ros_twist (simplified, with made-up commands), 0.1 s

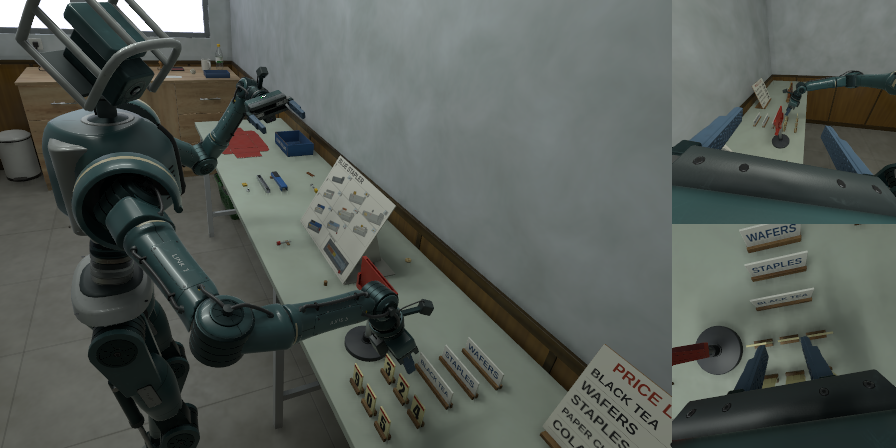R 540 -473 949, 43 1 -90, 5 -100 2, 47. L 443 97 1312, 19 -96 -18, -96 -15 -25, 110. Base. Camera 90 -999 1658, 38 78 -50, 91 -40 7

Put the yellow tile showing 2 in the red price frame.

right_twist: {linear: {x: 0.000, y: -0.007, z: -0.064}, angular: {x: 0.05, y: -0.07, z: -0.13}}
right_gripper: {position: 0.047}
left_twist: {linear: {x: 0.000, y: 0.000, z: 0.000}, angular: {x: 0.00, y: 0.00, z: 0.00}}
left_gripper: {position: 0.110}
cmd_vel: {linear: {x: 0.000, y: 0.000}, angular: {z: 0.00}}
